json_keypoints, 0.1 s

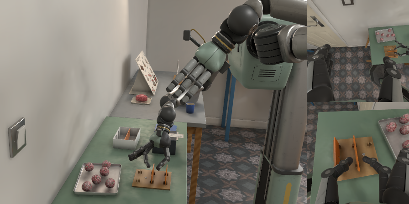R 421 39 52, 23 65 -72, 97 -21 12, 23, tips 0 -21 145, 23 101 131, 0 20 147, -23 101 131. L 379 437 495, 60 -5 -80, -22 -97 -11, 126, tips 0 76 145, 23 -74 147, 0 -74 147, -23 -74 147. Base. Camera 492 1367 754, -4 -95 -31, -100 3 5
{"right": {"points": [393.6, -39.3, 139.1, 400.4, 43.3, 49.6, 442.4, 34.1, 54.8], "thumb": [0.0, -21.4, 144.6], "index": [23.0, 100.7, 130.9], "middle": [0.0, 19.5, 146.6], "ring": [-23.0, 100.7, 130.9]}, "left": {"points": [307.1, 443.0, 590.9, 363.1, 366.4, 487.3, 395.0, 508.1, 502.8], "thumb": [0.0, 75.8, 144.9], "index": [23.0, -74.1, 146.5], "middle": [0.0, -74.1, 146.5], "ring": [-23.0, -74.1, 146.5]}, "base": [0.0, 0.0, 0.000]}

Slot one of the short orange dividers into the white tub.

{"right": {"points": [393.2, -37.9, 135.3, 400.0, 44.6, 45.7, 442.5, 35.2, 51.0], "thumb": [0.0, -21.6, 144.5], "index": [23.0, 102.3, 129.4], "middle": [0.0, 19.9, 146.7], "ring": [-23.0, 102.3, 129.4]}, "left": {"points": [307.0, 442.7, 590.9, 363.0, 366.3, 487.2, 395.0, 508.0, 502.9]}, "base": [0.0, 0.1, 0.000]}
